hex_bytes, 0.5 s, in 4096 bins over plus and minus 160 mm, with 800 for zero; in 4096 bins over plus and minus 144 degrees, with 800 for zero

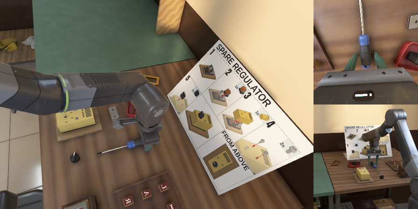R 33 602 275, 0 100 0, -32 0 95, 52. Camera 1363, 10 81 58, 99 -12 0

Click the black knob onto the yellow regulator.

80F8047208078007FA866
